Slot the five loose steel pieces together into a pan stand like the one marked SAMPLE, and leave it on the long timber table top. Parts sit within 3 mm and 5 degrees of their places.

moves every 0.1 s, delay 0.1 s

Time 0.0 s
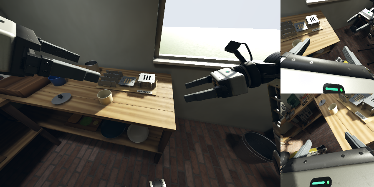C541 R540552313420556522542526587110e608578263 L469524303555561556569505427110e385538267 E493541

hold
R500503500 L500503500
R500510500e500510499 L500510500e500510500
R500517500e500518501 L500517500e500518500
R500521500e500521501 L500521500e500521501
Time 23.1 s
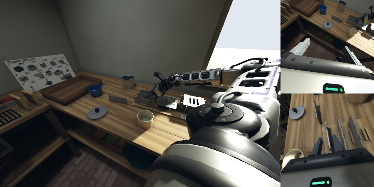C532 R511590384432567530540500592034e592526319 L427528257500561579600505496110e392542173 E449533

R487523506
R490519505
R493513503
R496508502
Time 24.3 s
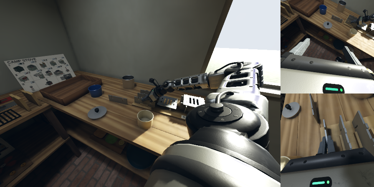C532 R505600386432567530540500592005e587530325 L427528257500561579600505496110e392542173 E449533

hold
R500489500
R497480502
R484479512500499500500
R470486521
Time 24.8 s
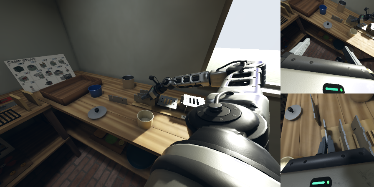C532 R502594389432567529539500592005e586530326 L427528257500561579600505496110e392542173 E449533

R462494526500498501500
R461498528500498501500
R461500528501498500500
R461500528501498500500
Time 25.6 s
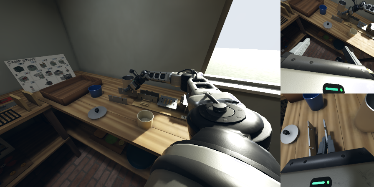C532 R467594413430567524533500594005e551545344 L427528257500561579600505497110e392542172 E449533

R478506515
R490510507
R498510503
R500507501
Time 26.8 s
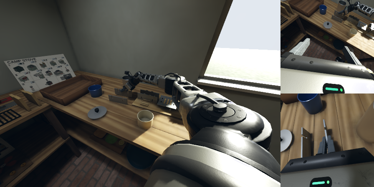C532 R461600417430567524532500595005e540549345 L427528257500561579600505496110e392542173 E449533

R500507500
R500508500
R500505500
hold
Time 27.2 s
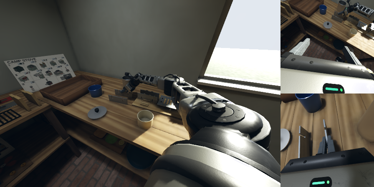C532 R461603417430567524533500595005e539551345 L427528257500561579600505496110e392542173 E449533

R500501499
hold
hold
R500502500500500500529
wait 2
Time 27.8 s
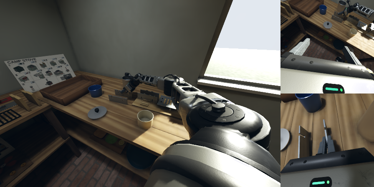C532 R461603417430567524532500595028e539551345 L427528257500561579600505496110e392542173 E449533

hold
hold
hold
R502488500
R506477499
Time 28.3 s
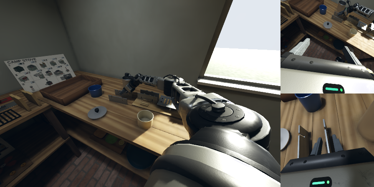C532 R461601417430567524532500595034e540550345 L427528257500561579600505496110e392542172 E449533

R521475497
R536479495500501501500
R546486494500502501500
R549493494500502501500
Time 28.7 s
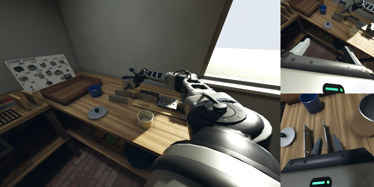C532 R475592415430566526534500594034e556544343 L427528257500561579600505496110e392542173 E449533

R550497494
R551498493500501501500
R551497493500502501500
R550497493500502501500
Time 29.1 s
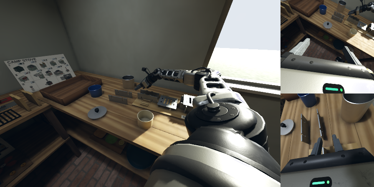C532 R498591412430565528537500593034e572538336 L427528257500561579600505496110e392542173 E449533

R548497494500501501500
R545498494500501501500
R535498495
R524499497500501500500
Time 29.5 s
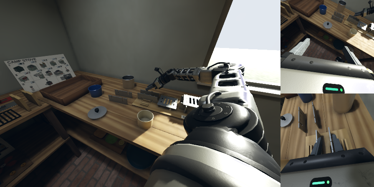C532 R517590410429564530539500592034e581531330 L427528257500561579600505496110e392542173 E449533

R515499499
R509500499
R504500499
hold
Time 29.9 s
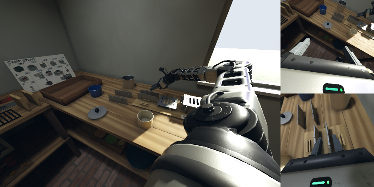C532 R522589409429564530539500592034e583530329 L427528257500561579600505496110e392542173 E449533

hold
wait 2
R494510503
R489520505
R487523506
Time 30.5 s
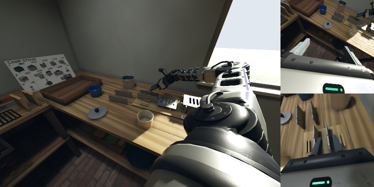C532 R519594410429564530539500592034e581532331 L427528257500561579600505496110e392542173 E449533

R489520505
R493514503
R496508502
R498504501
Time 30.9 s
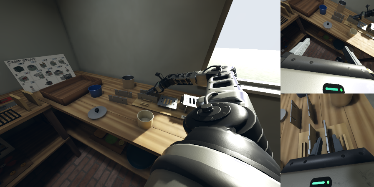C532 R516600412429564530539500592034e577536333 L427528257500561579600505496110e392542173 E449533

hold
hold
R500500500500500500466
hold
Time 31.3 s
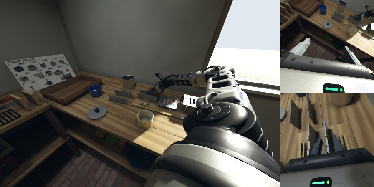C532 R516601412430564530539500592023e577536333 L427528257500561579600505496110e392542173 E449533

hold
hold
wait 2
R500488500
R498475500500501500500
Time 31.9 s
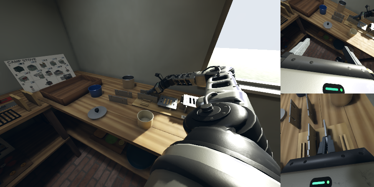C532 R516600412430564530539500592005e577536333 L427528257500561579600505496110e392542173 E449533

R492462501500506500500
R485459500500510500500
R479467502500513501500
R475479502500516501500
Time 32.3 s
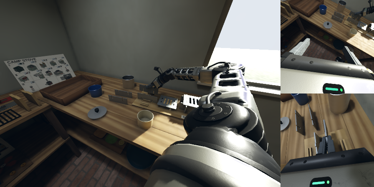C532 R511585412434565538549500587005e581531330 L427528257500561579600505496110e392542173 E449533

R473489501500517500500
R473493501500517501500
R474497501500517501500
R474499502500518500500
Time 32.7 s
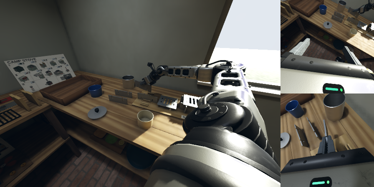C532 R499581413445564553569500572005e578533333 L427528257500561579600505496110e392542173 E449533

R474499502500519500500
R474498502501518501500e477516515
R474498501501518501500e473515514
R474498501500518501500e467516515
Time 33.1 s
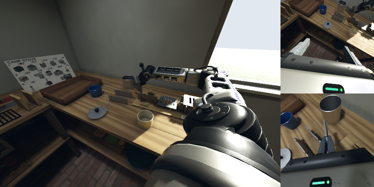C532 R488581414461564566586500551005e567541339 L427528257500561579600505497110e392542173 E449533

R475500500500518500500
R475499500501518500500
R474499500500518500500
R474499500500518500500
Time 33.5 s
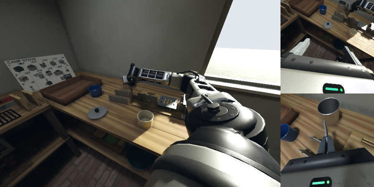C532 R476581414481564574597500524005e550548344 L427528257500561579600505497110e392542173 E449533

R474500499500517500500
R474500498500517500500
R474499498500517500500
R474500497500517500500e448493497
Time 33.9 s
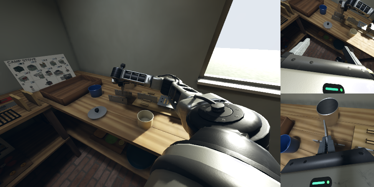C532 R465581414502565576600500497005e527552345 L427528257500561579600505497110e392542172 E449533

R474500497500517500500e447485494
R476500498501517500500e446484489
R482505497501513500500e457489488
R488509498500507500500e472494490
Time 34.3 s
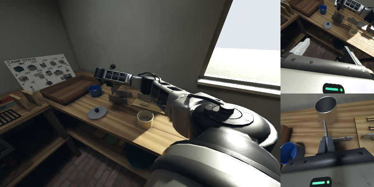C532 R454582413522564574596500472005e505546340 L427528257500561579600505497110e392542172 E449533

R495510499500503500500e487499494
R498507500e494498498
R500504500
hold
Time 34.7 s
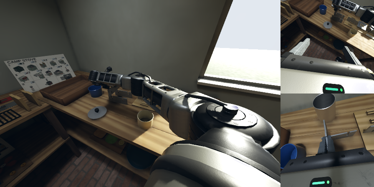C532 R452586413526564573594500467005e501545339 L427528257500561579600505496110e392542173 E449533

hold
hold
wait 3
R500506500
R500513500e496501499
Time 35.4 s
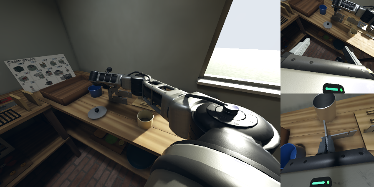C532 R452586413525564573594500467005e501546339 L427528257500561579600505496110e392542173 E449533

R499516500500500500500
R499516500
R500517499
R500517499
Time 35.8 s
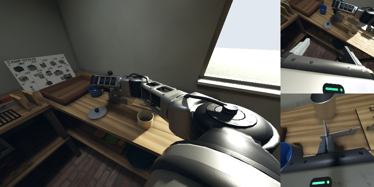C532 R452594413525564572594500467005e499548337 L427528257500561579600505496110e392542173 E449533

R500516500
R500515500e494503496
R500512500e495501497
R500507500
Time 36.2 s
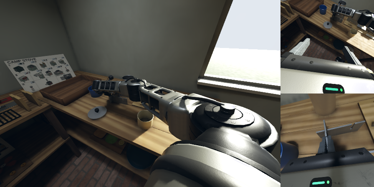C532 R452602413525564572594500467005e497550336 L427528257500561579600505496110e392542172 E449533

R500504499
hold
hold
R500502500499500500529
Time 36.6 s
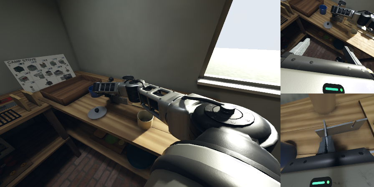C532 R452603413525564573594500467005e497551336 L427528257500561579600505496110e392542173 E449533

hold
hold
hold
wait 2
R500487500
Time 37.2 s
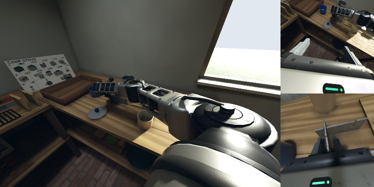C532 R452603413525564572594500467034e497551335 L427528257500561579600505496110e392542173 E449533

R501474500500499500500
R508470499500495500500
R516473498500490500500
R522482497500486500500
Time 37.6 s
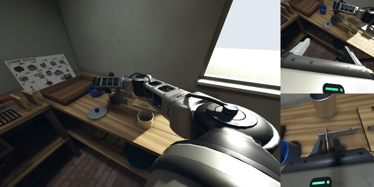C532 R455592412519564574597500475034e509544342 L427528257500561579600505496110e392542173 E449533

R526492496500483500500
R528499495500482500500
R528501495499481499500
R527501494499481499500
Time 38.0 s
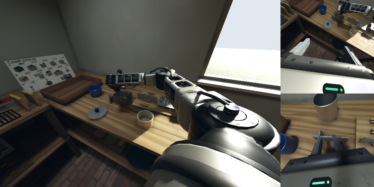C532 R467589410499564577600500502034e535542347 L427528257500561579600505496110e392542172 E449533

R527501494499481500500
R528501494500481500500
R528500494500482500500
R527500493499482500500
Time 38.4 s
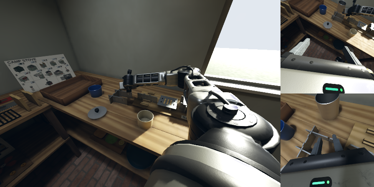C532 R479589407477564573595499530034e558539343 L427528257500561579600505496110e392542172 E449533

R527501493499481500500
R528501493499481500500
R528501492499482500500
R528501492500482500500
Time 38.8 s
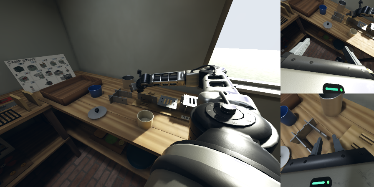C532 R491590404458565563583500556034e575536335 L427528257500561579600505496110e392542173 E449533

R527501492500481500500
R526500493500482500500
R524499493500484500500
R523499493500485499500e515499487
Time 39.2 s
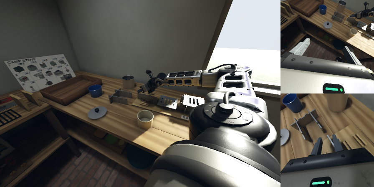C532 R503590401443565550566500575034e585533327 L427528257500561579600505496110e392542173 E449533

R523500493500484499500e513504488
R523500493499484500500e511505489
R520500493500486500500e508505492
R515499494500488500500e506506493 Le500501501
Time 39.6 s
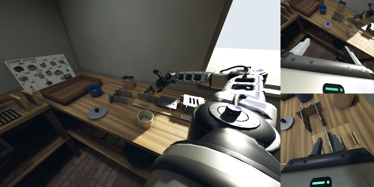C532 R513589398434566536548500588034e590534322 L427527257500561579600505496110e392542173 E449533

R511500496500492500500
R507500497500495501500
hold
R500500500500499500500
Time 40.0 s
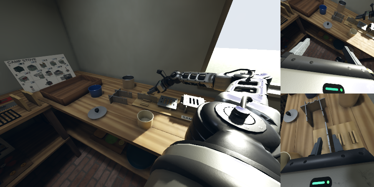C532 R516589396430565530540500592034e591536320 L427528257500561579600505496110e392542173 E449533

hold
R500500500
hold
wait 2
R495510503
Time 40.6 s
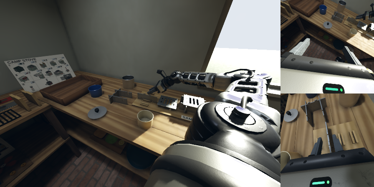C532 R516589396430565530540500592034e591536320 L427528257500561579600505496110e392542173 E449533

R489520505
R487522506
R490519505
R493514503
